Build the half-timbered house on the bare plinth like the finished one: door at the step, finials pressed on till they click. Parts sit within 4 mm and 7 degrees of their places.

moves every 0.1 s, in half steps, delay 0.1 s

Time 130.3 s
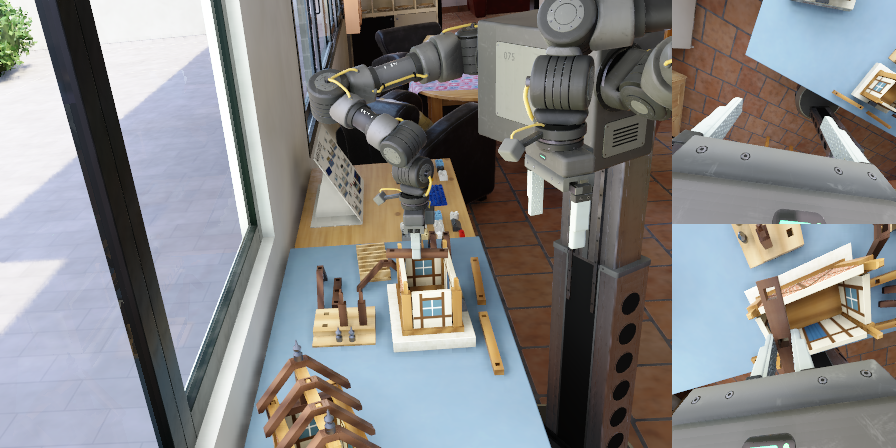C525 R534691599500600500514500599021e490597633 L572613470500600500479500598110e632534461

R520534463498486499500
R511530485498494499500
R504516495
hold
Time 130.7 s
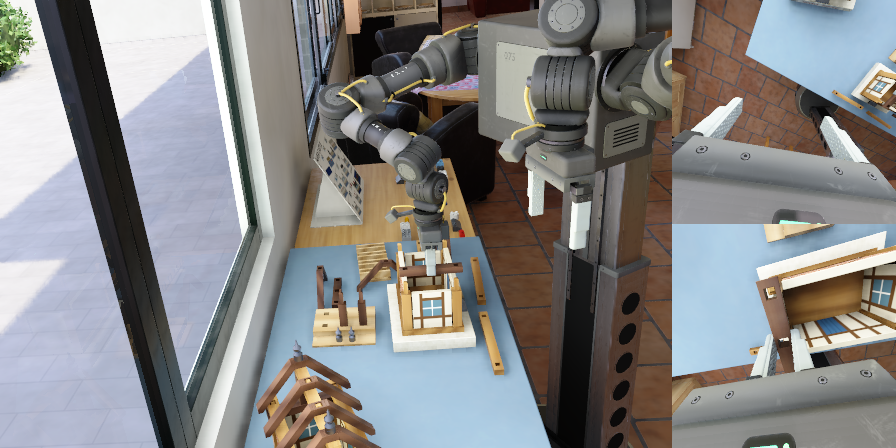C525 R539697590500600500502500600021e494603623 L572613470500600500479500598110e632534461

R500500500
hold
hold
hold
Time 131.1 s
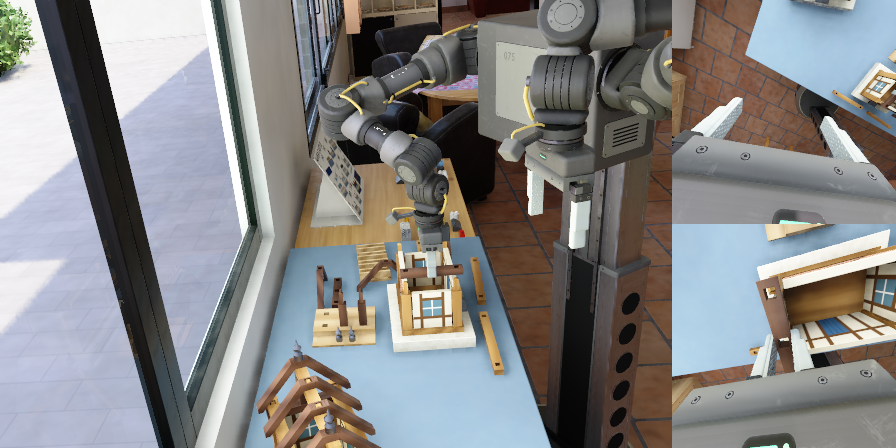C525 R539697590500600500502500600021e494604623 L572613470500600500479500598110e632534461

hold
R497502501
R496506500
R498512499
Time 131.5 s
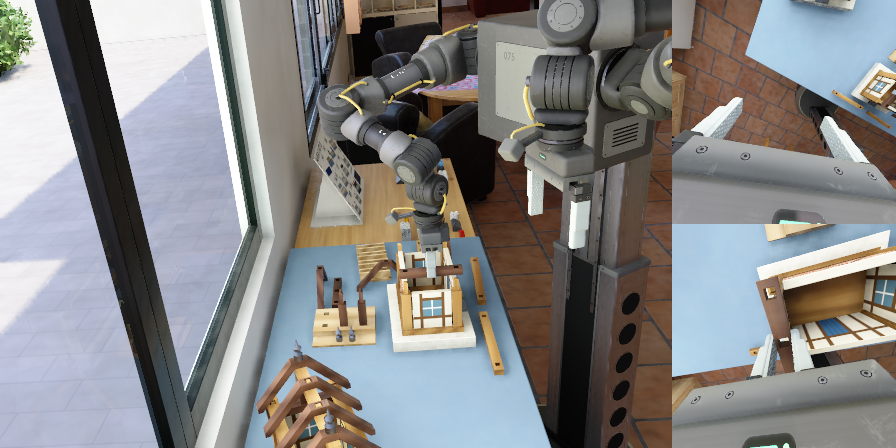C525 R539697590500600500502500600021e494604623 L572613470500600500479500598110e632534461

R498516499
R500518500
R500516500
R500514500
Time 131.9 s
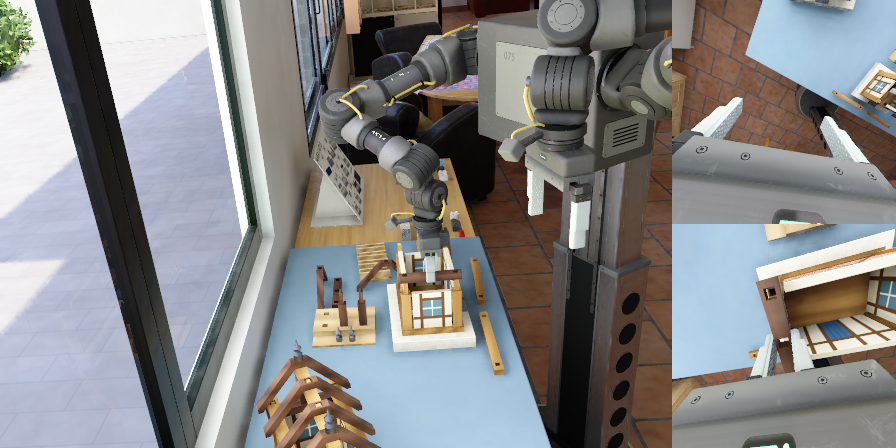C525 R539701590500600500502500600021e495606624 L572613470500600500479500598110e632534461

R500514500
R500518500e506510496
R500522500e503508497
R500524500e505512498
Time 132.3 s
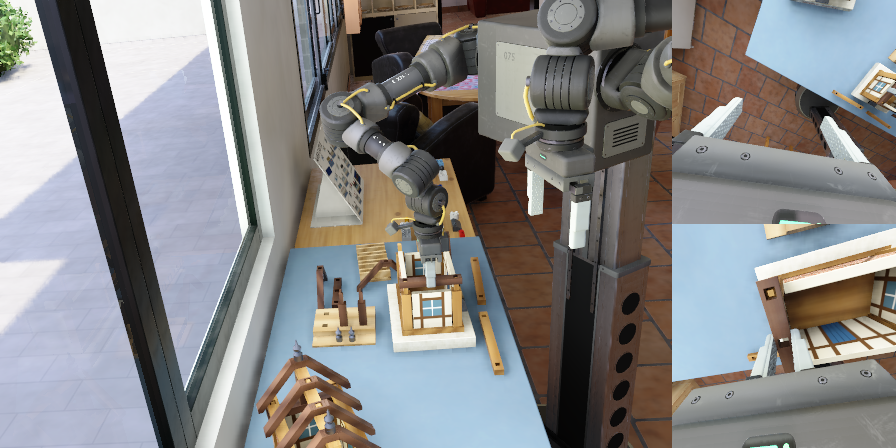C525 R538704590500600500502500600021e495608624 L572613470500600500479500598110e632534461

R499524502e506518502
R502516501e506516502
R500508500
hold
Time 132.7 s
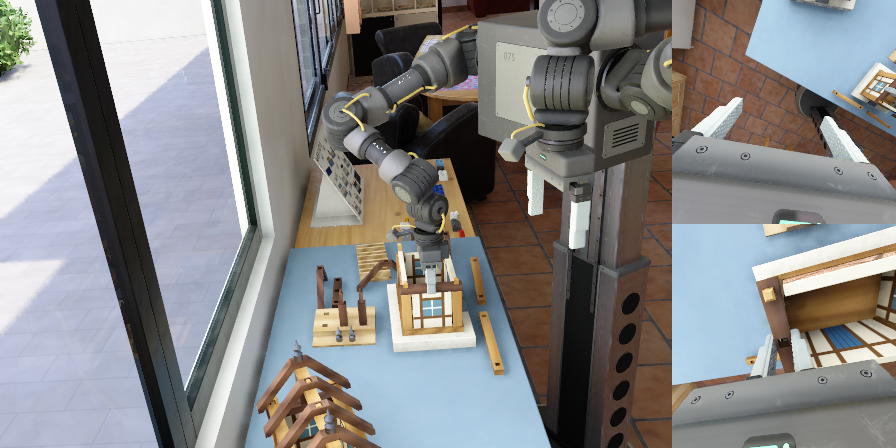C525 R539708590500600500502500600021e496611624 L572613470500600500479500598110e632534461

hold
R500500500500500500513
hold
hold
hold
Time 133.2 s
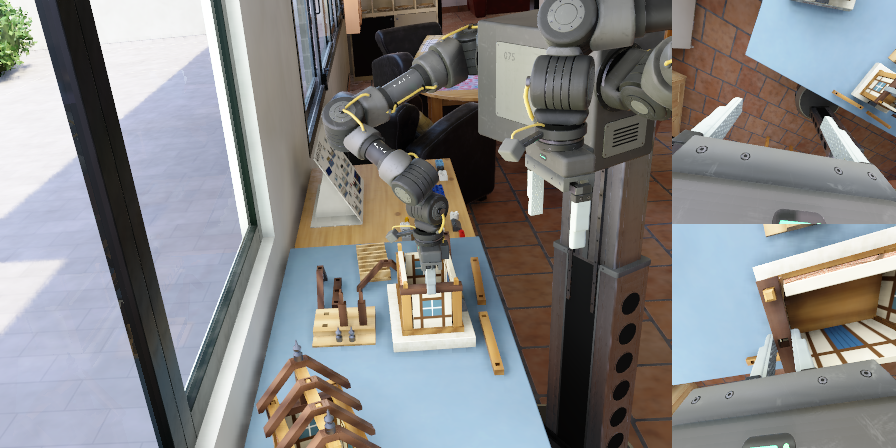C525 R538708590500600500502500600029e496611624 L572613470500600500479500598110e632534461

R501496503
R501478503
R498456504
R491438507500508500500
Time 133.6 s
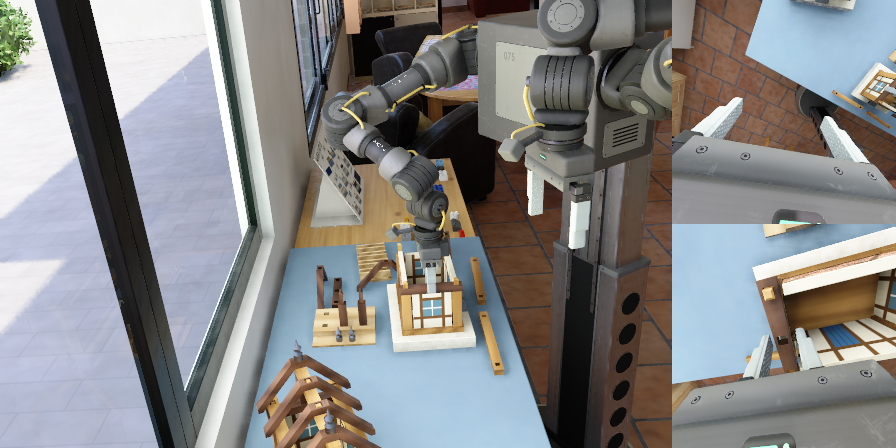C525 R539706590500600500502500600034e496610624 L572613470500600500479500598110e632534461

R480432518502516501500
R469444528500524500500
R458464539500532500500
R453484545500536500500
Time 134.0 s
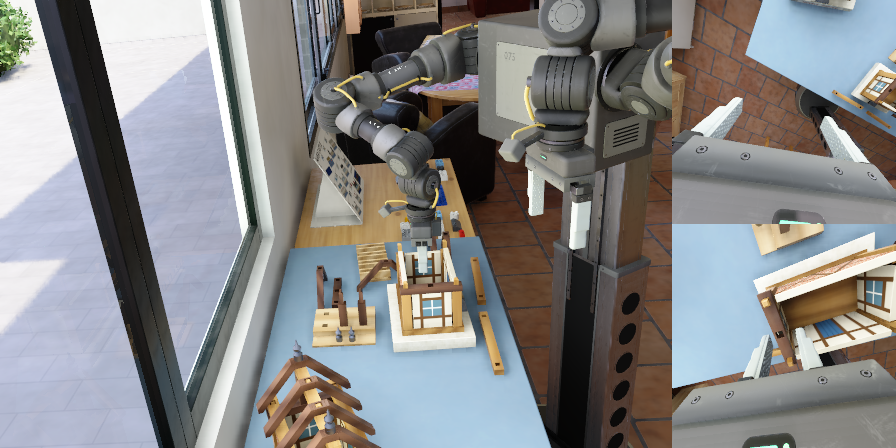C525 R534694594500600500514500599034e492601628 L572613469500600501479499598110e632534461

R448494546500538500500
R448504546500538500500
R451510545500538500500e488496571
R451516545500540500500
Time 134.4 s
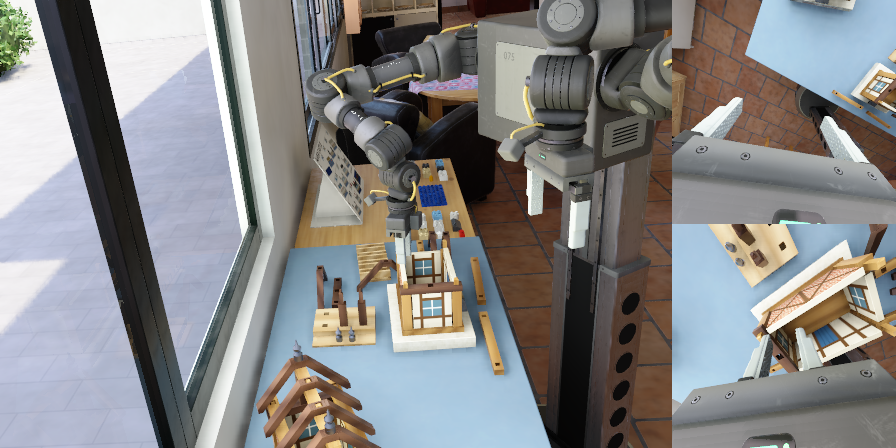C525 R523693603500600500540500591034e487598643 L572613470500600500479500598110e632534461

R451516545500540500500
R450520546500538500500
R450522548500538500500
R450526546500538500500
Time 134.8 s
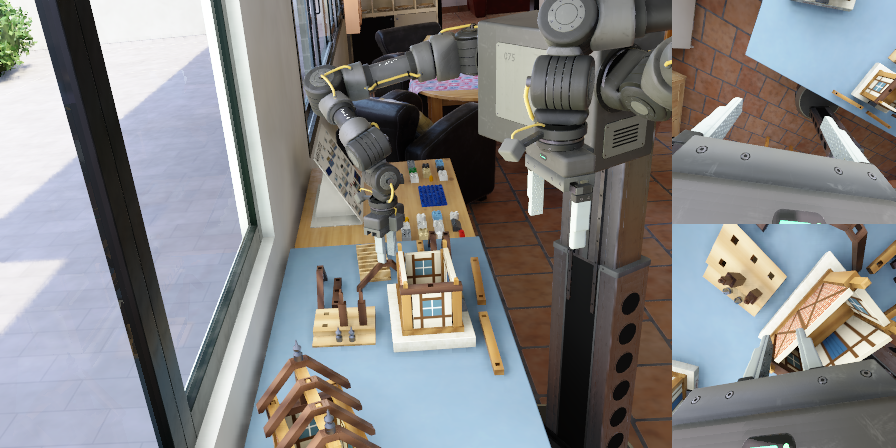C525 R513697612500600500564500577034e486599658 L572613470500600500479500598110e632534462

R451528545500540500500
R451528545500538500500
R451528545500538500500e508502549
R451528545500538500500e509504545
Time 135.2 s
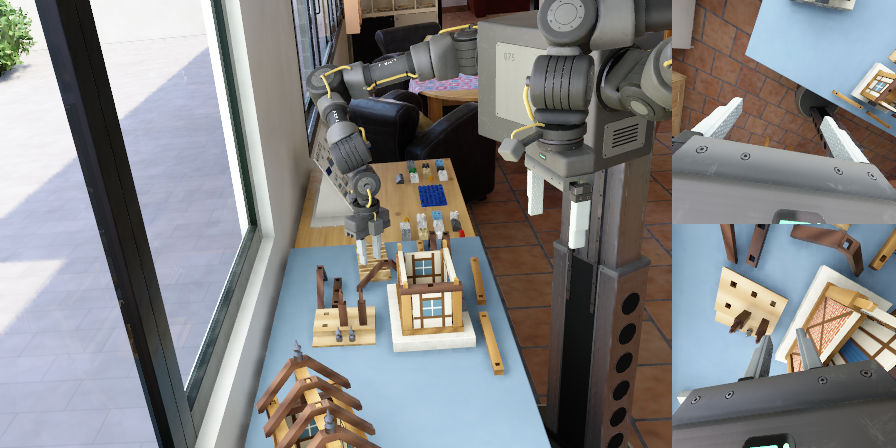C525 R503702622500600500582500557034e487601671 L572613470500600500479500598110e632534462

R448528546502540501500
R450530546500540500500
R451530545500538500500
R450538546499538502500
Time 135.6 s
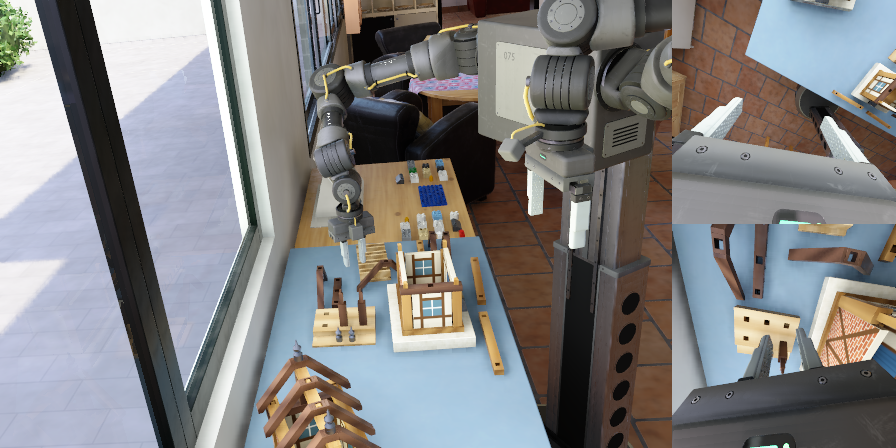C525 R493708631500600500595500531034e489603680 L572613470500600500479500598110e632534461

R451544545499538502500
R456550542500536500500
R461548536500530500500
R470542526500522500500
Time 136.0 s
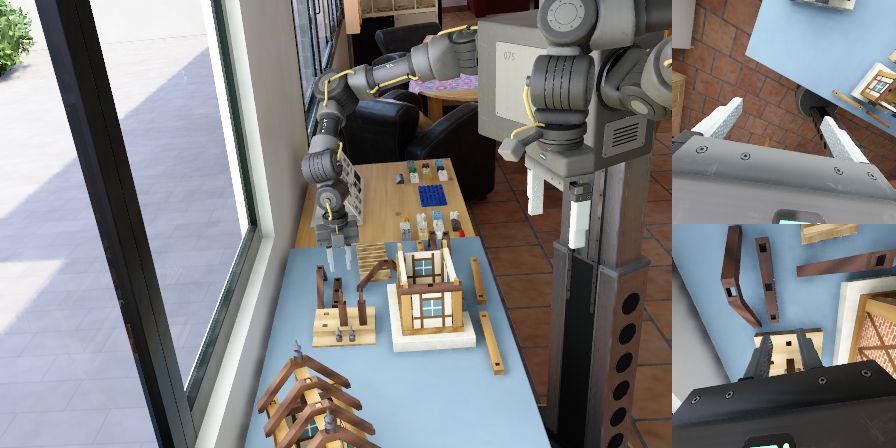C525 R483718640500600500600500506034e492607685 L572613470500600500479500598110e632534461

R478528517499516502500
R488514508499510502500
R496506505
hold
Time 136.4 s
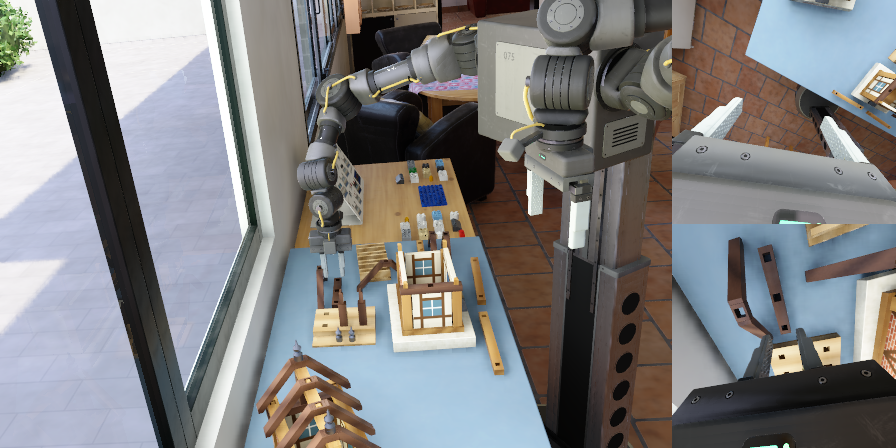C525 R479723643500600500600500495034e493611686 L572613470500600500479500598110e632534461

hold
hold
R502516501
R502534501501500498500e500518480
R502554501
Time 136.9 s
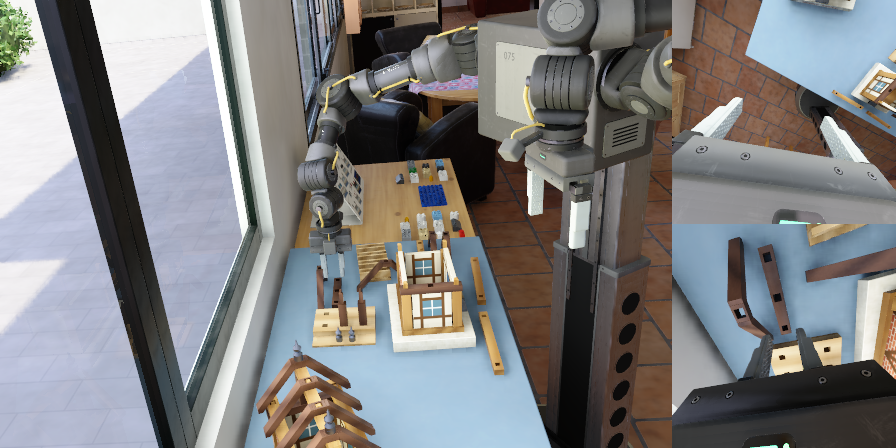C525 R479724643500600500600500496034e494612686 L572613470500600500479500598110e632534461

R500564500
R502572501
R500570500
R500550500
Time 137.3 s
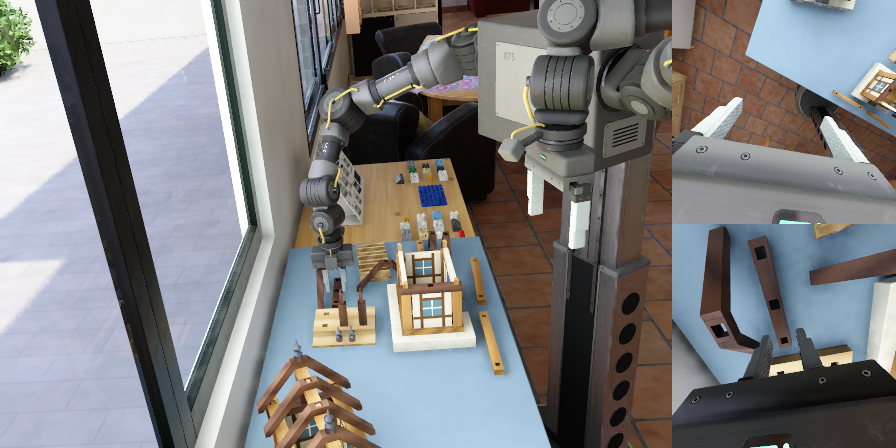C525 R479737643501600500600499496034e495620680 L572613470500600500479500598110e632534461

R502526501
R500508500
hold
hold
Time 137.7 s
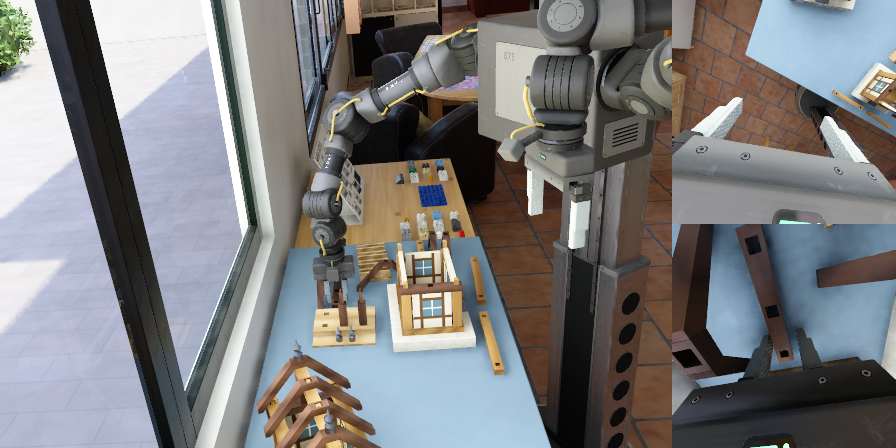C525 R479744643501600500600499496034e497625677 L572613470500600500479500598110e632534461

hold
R499500502500500500466
hold
R500500500
hold
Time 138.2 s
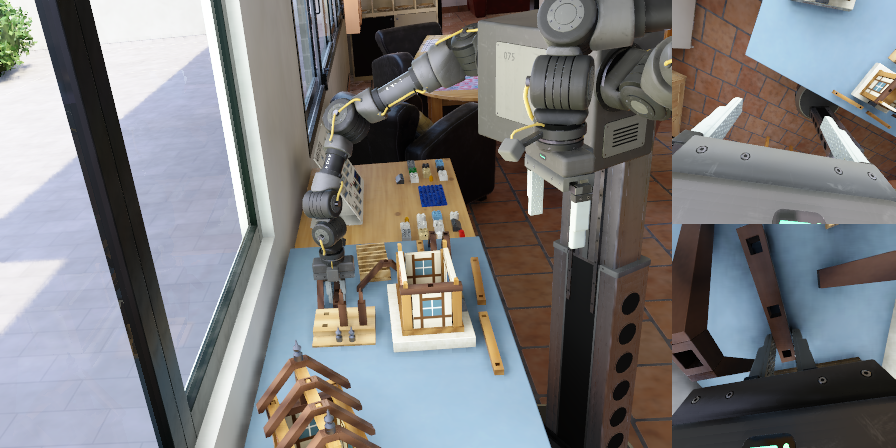C525 R479744643500600500600500496022e497625677 L572613470500600500479500598110e632534461

R500492500
R500478500
R500460500
R503446499e485460520
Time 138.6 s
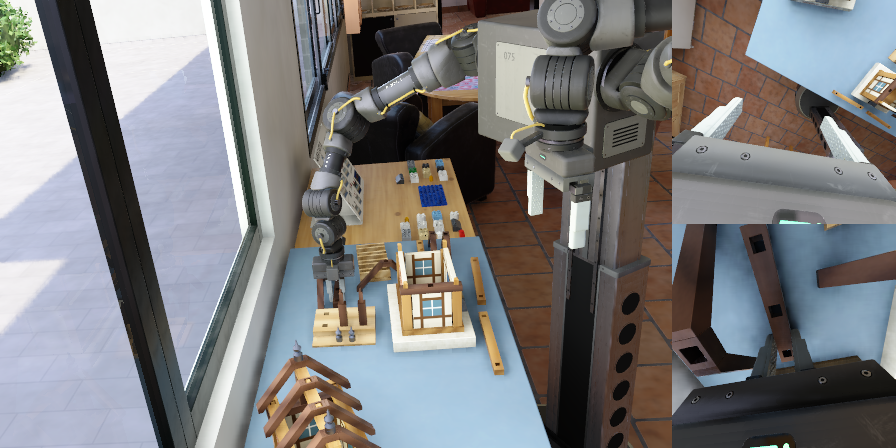C525 R479742643500600500600500496021e496624678 L572613470500600500479500598110e632534461

R504434500500496500500e484450524
R510424496502490501500
R520426493500482500500
R530440491500472500500
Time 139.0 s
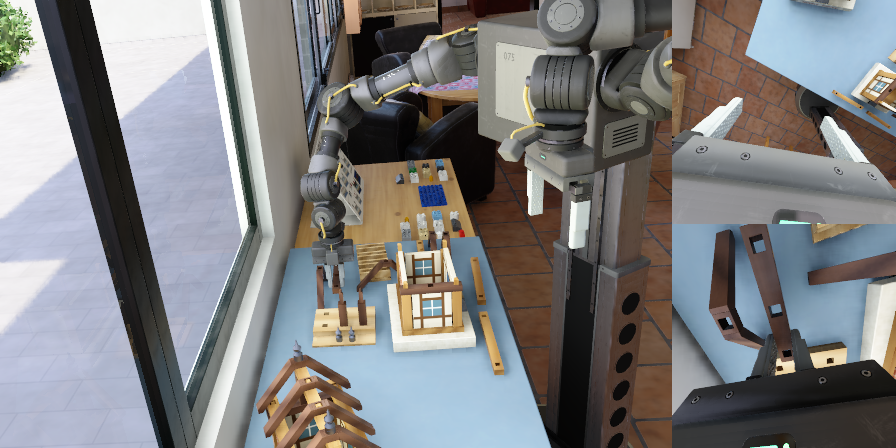C525 R480729643500600500600500499021e494614683 L572613470500600500479500598110e632534461

R537454489501464498500
R538460488501462498500
R538460486500462500500
R540460486500462500500
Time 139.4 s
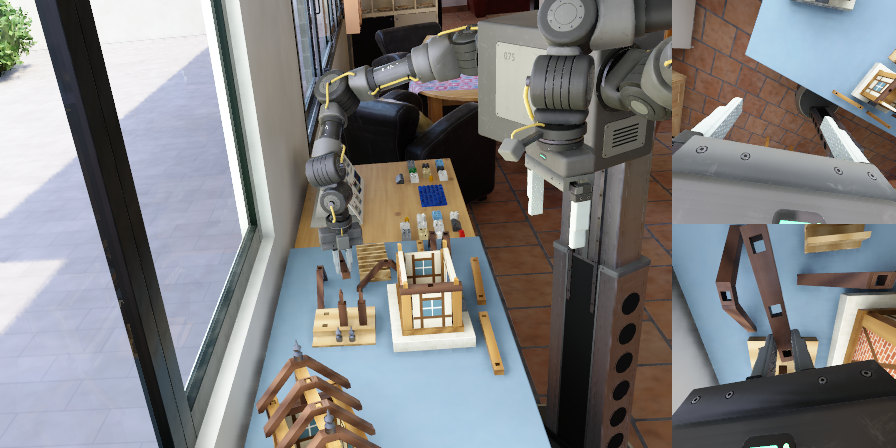C525 R487718641500600500598500521021e492608686 L572613470500600500479500598110e632534461

R540462486500460500500
R540462488500460500500e492474492
R540462488500460500500
R540460486501462498500
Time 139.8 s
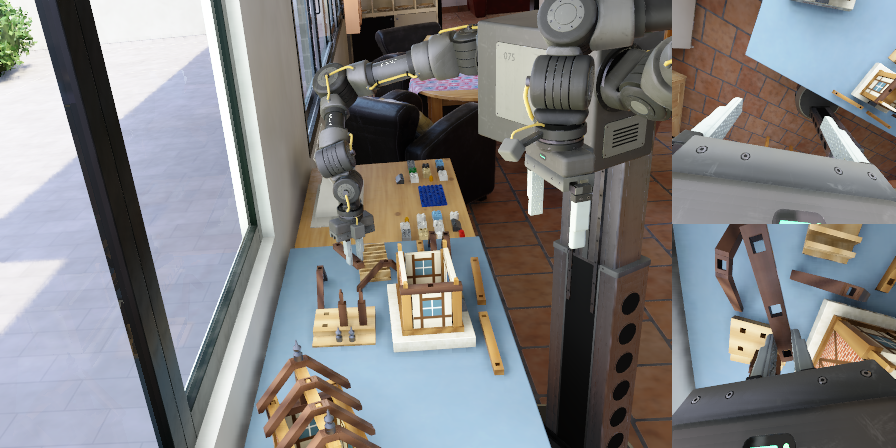C525 R495710638499600500588500547021e491603687 L572613470500600500479500598110e632534461

R540460486501462498500
R540460486500462500500
R540462486500460500500
R540462486500460500500
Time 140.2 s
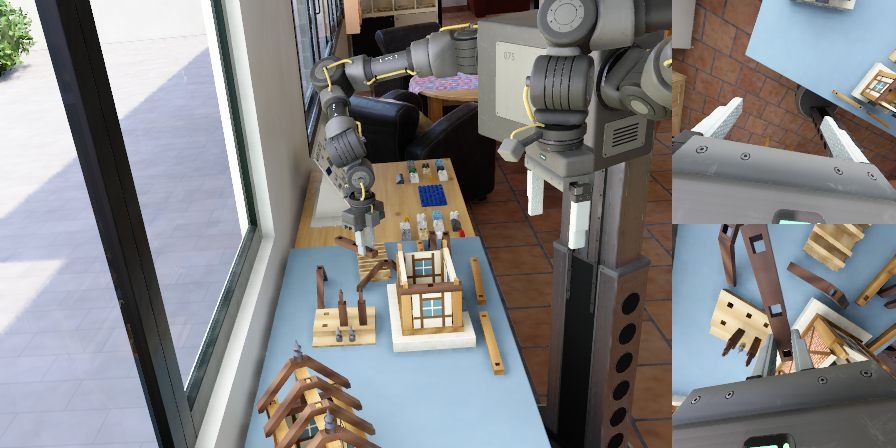C525 R503702635500600500572500569021e490598685 L572613470500600500479500598110e632534461

R538462486500462500500
R540464486500462500500
R540470486501462498500
R540474486501460498500e489482465
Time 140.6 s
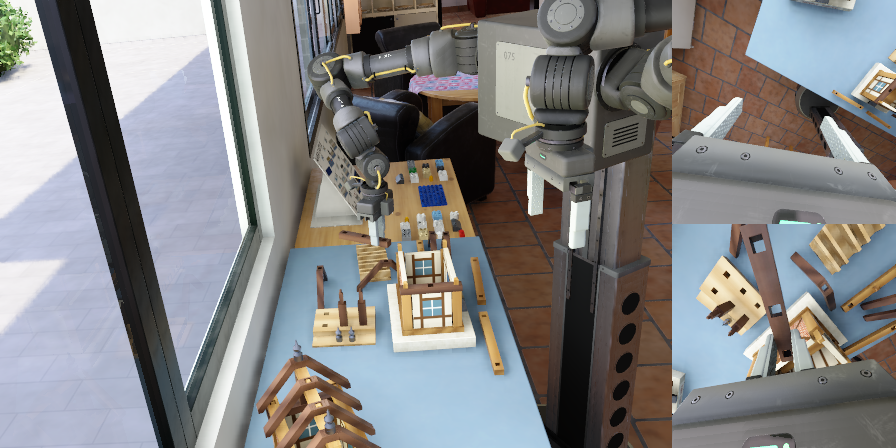C525 R511694633499600500550501587021e488595681 L572613470500600500479500598110e632534461

R540482486500460500500
R540490486500462500500
R538500488500464500500
R535506489500466500500
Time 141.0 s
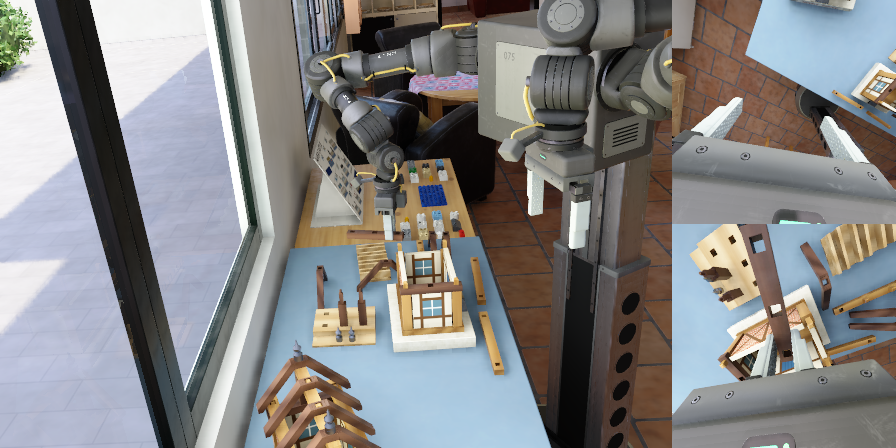C525 R520690630500600500524500597021e486593673 L572613470500600500479500598110e632534461

R527510492500472500500
R520508493500480500500
R512506496500488500500
R507502499
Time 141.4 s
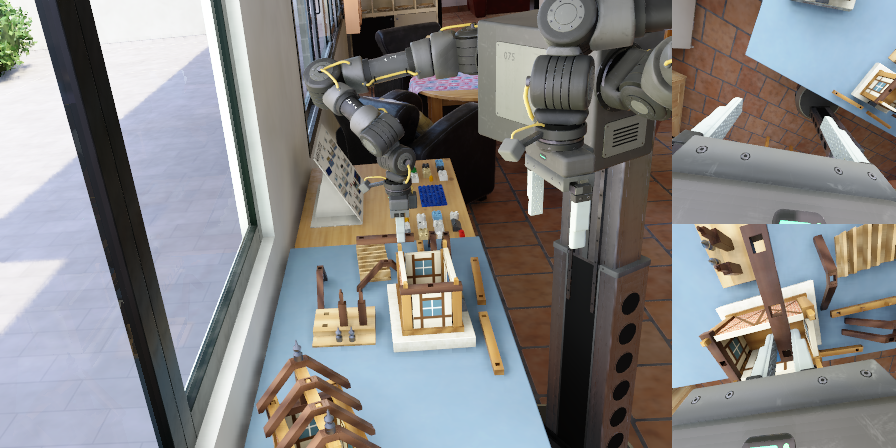C525 R525692628500600500504500600021e486597667 L572613470500600500479500598110e632534461

hold
hold
hold
B496500500
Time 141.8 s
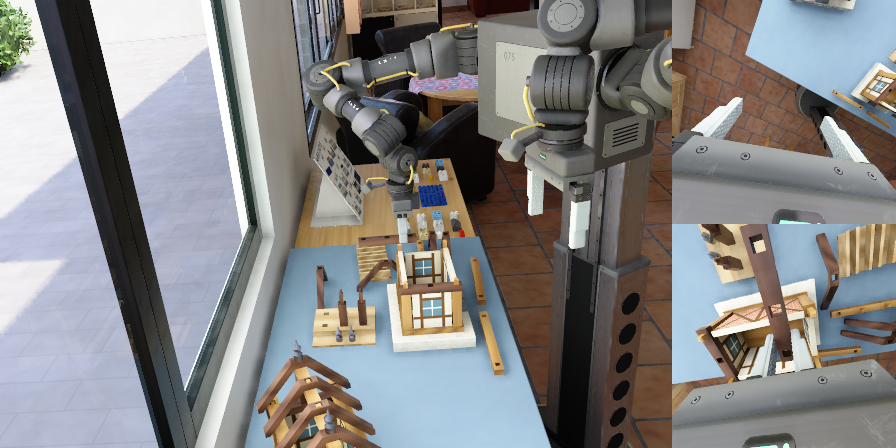C525 R526692628500600500502500600021e486597666 L572613470500600500479500598110e632534461

R500500500 B484500500
B467500500
B454500500
B449500500
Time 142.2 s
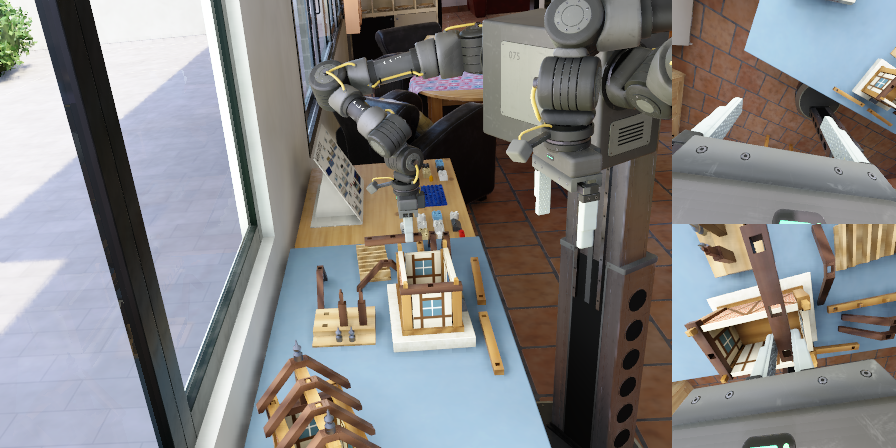C525 R532693631501600500502500600021e492597669 L577614472501600501479499598110e638534464

B453500500
B463500500
B481500500
hold
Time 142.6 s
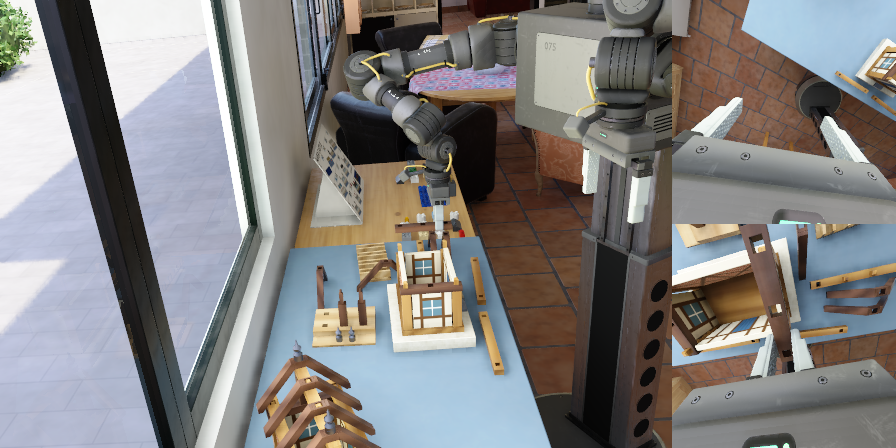C525 R552692641499600499502501600021e509597677 L598612483499600500479500598110e655534473

hold
hold
hold
hold
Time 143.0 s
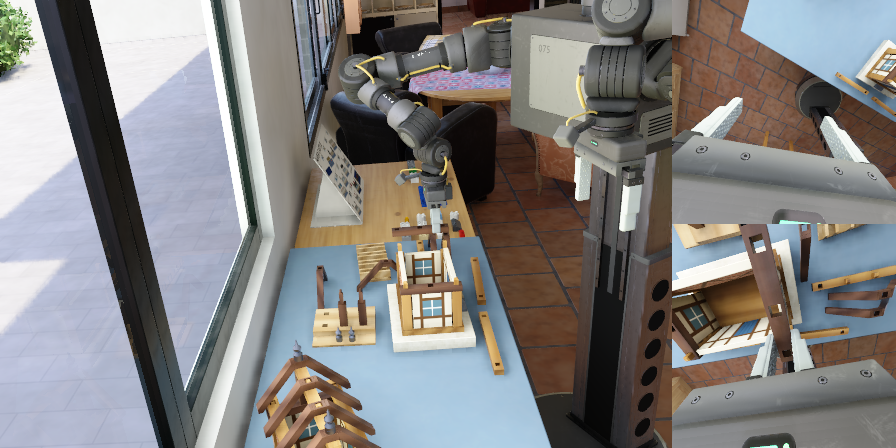C525 R549693639500600500502500600021e510597678 L594614481501600501479499598110e656534474

hold
hold
hold
hold
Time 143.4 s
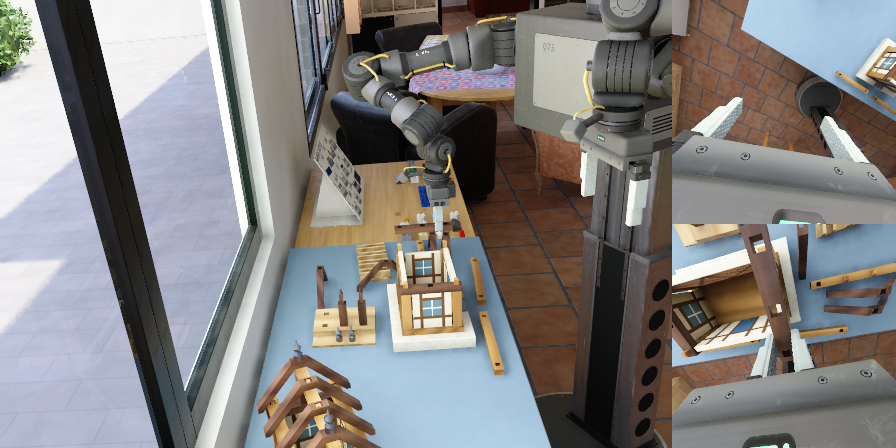C525 R550692640500600500502500600021e510597678 L596613482500600500479500598110e656534474

hold
R504512502
R504524502
R499524502
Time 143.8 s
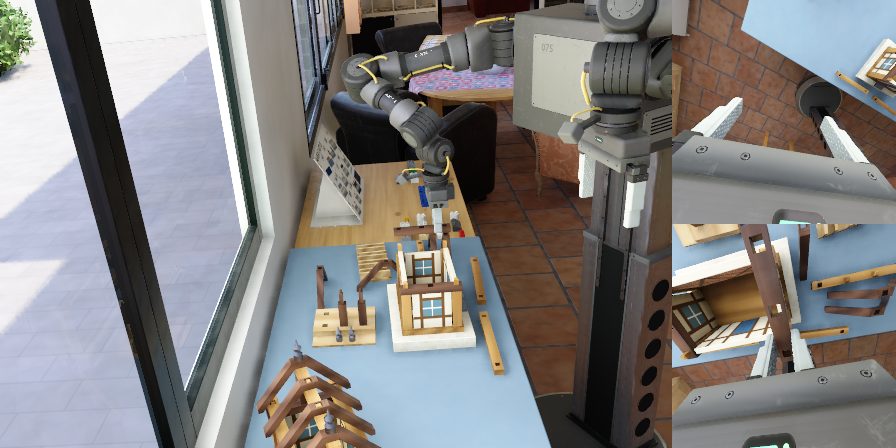C525 R550694640500600500502500600021e510598678 L596613482500600500479500598110e656534474

hold
hold
hold
hold
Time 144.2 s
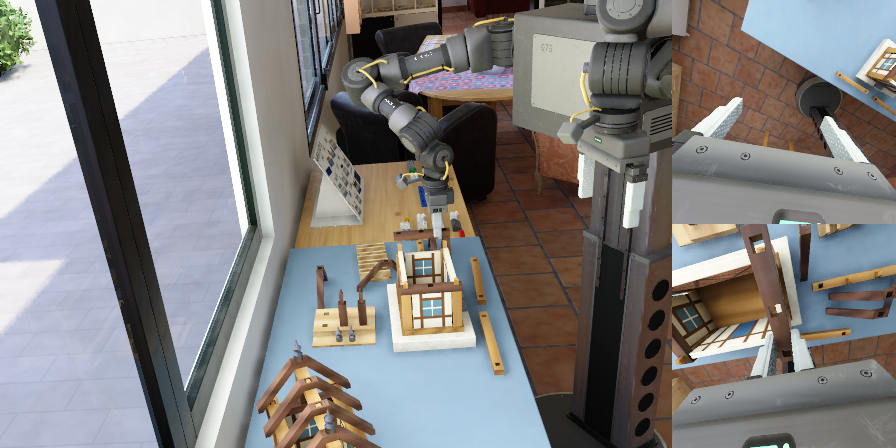C525 R550696640500600500502500600021e511601679 L595613482500600500479500598110e656534474

hold
hold
R501504498
R501506498500498500500
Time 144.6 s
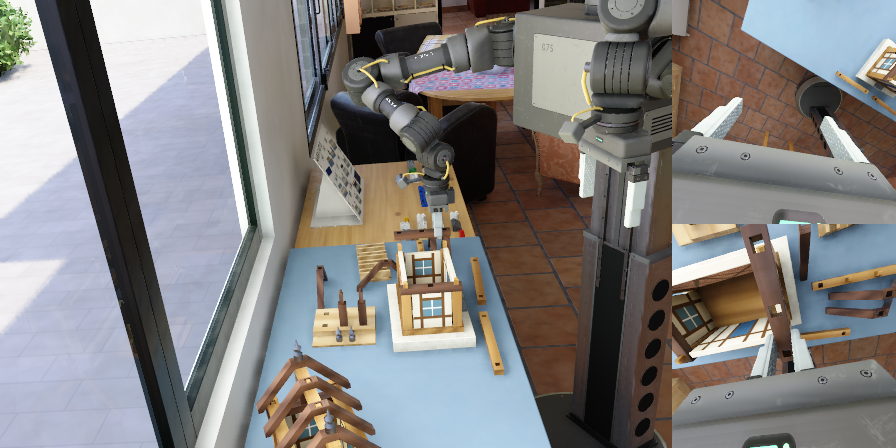C525 R550696640500600500502500600021e511600679 L596613482500600500479500598110e656534474

R500508500
R502508501
R502510501
R500512500
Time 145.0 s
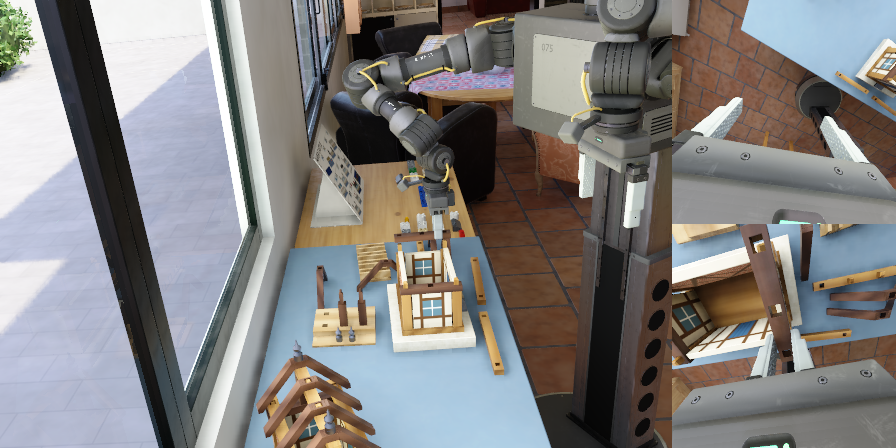C525 R550698640500600500501500600021e511602679 L596613482500600500479500598110e656534474

R500514500
R500514500
R500514500
R500514500
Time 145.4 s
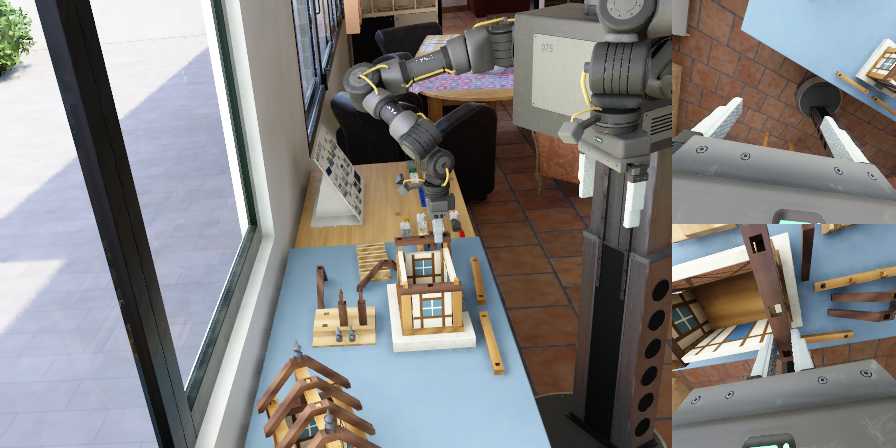C525 R550701640500600500501500600021e511604679 L596613482500600500479500598110e656534474

R500518500
R500522500
R499524502
R499524502
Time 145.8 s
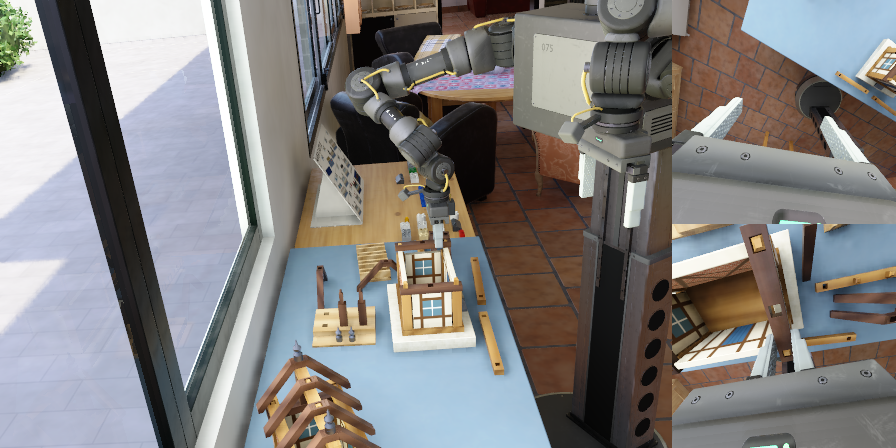C525 R550705640500600500501500600021e512607680 L596613482500600500479500598110e656534474

R500516500
R501508498
hold
hold
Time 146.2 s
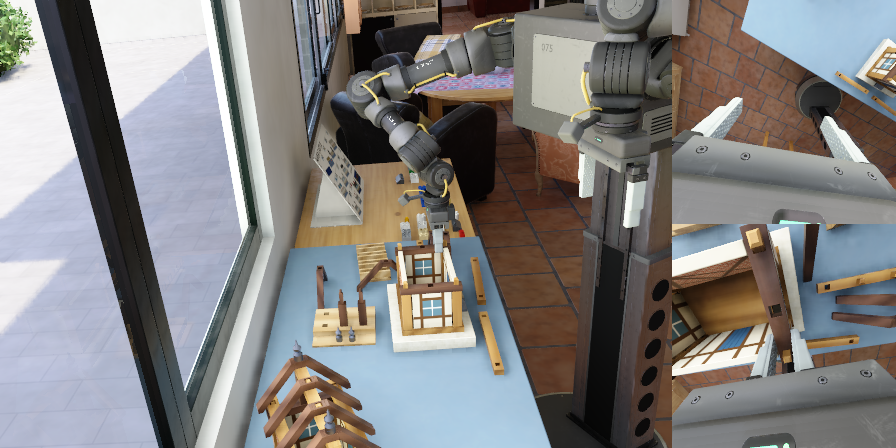C525 R550708640500600500501500600021e513610680 L596613482500600500479500598110e656534474

hold
R501500503500500500513
hold
hold
R500500500
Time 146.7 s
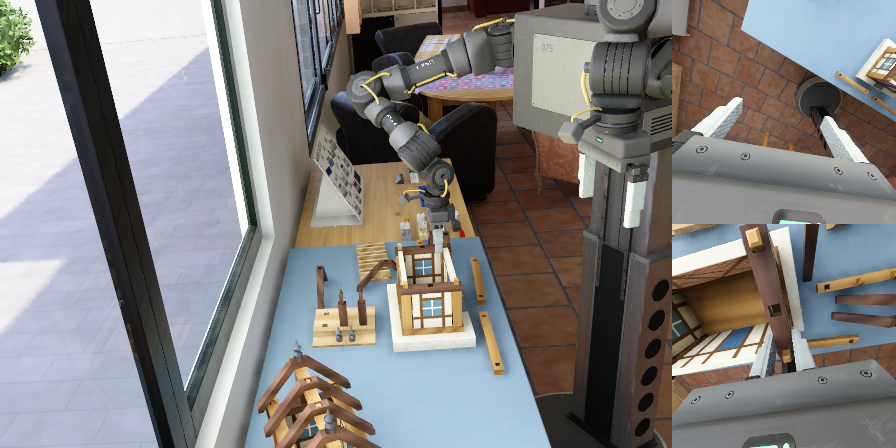C525 R550708640500600500501500600031e513610680 L596613482500600500479500598110e656534474

R500496500
R500476500
R500454500
R504436500500494500500e485448485
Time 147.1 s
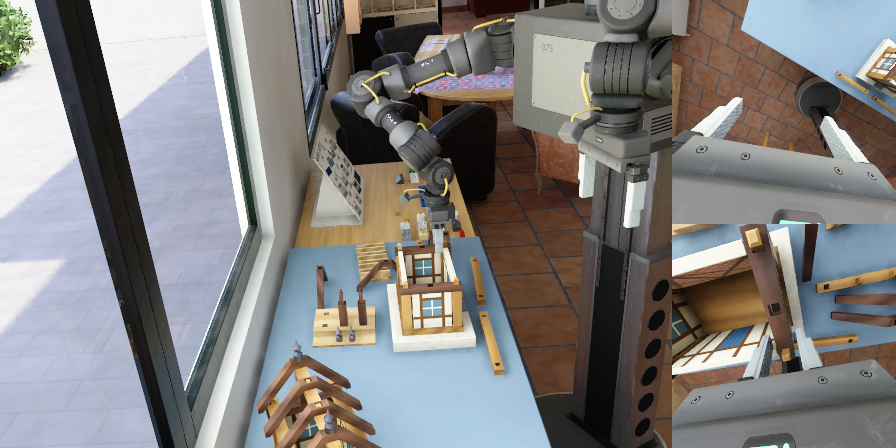C525 R550706640500600500501500600034e513609680 L596613482500600500479500598110e656534474

R508432501500488500500
R514444504500478500500
R519466506500470500500
R525484508503464499500
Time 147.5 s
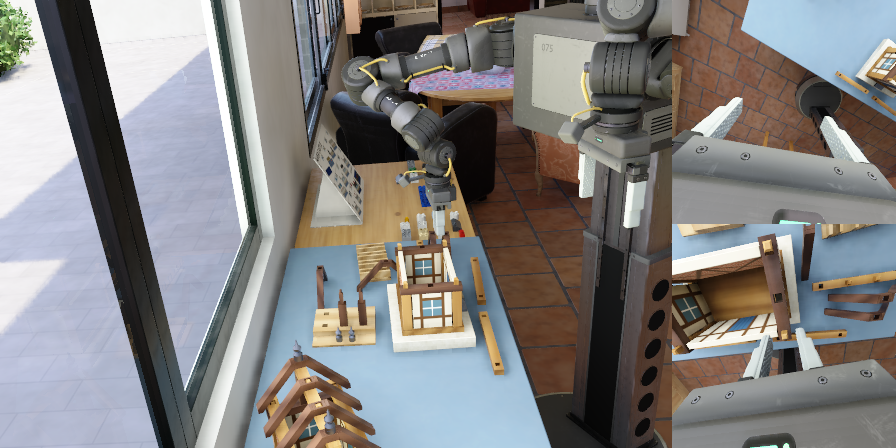C525 R551693640500600499493501600034e510599678 L596613482500600500479500598110e656534474

R527496507503462499500
R527506507500460500500
R527514507500460500500
R527526509500460500500
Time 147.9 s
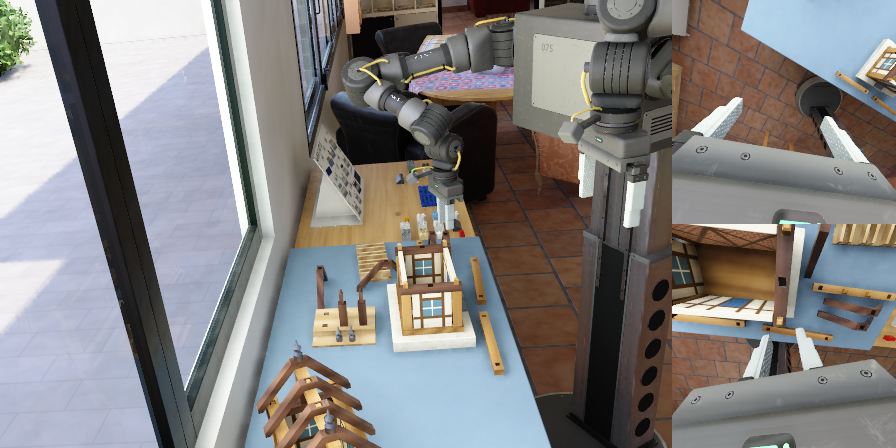C525 R557692642500600500467500594034e510600674 L596613482500600500479500598110e656534474

R527536509500460500500
R527546509500460500500
R527550509500460500500
R527552507500462500500e516554502
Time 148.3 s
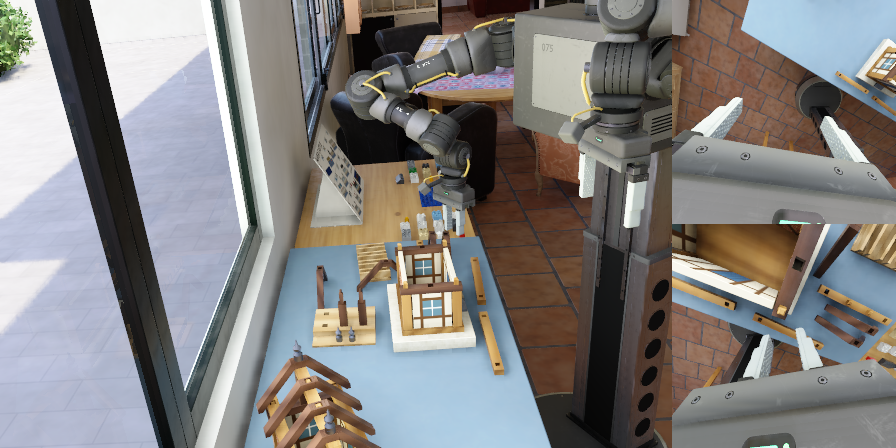C525 R562699643500600500441500581034e512609672 L596613482500600500479500598110e656534474

R527550507500462500500e517550505
R527550507498460499500e521548511
R527550509498460499500
R527552509500460500500
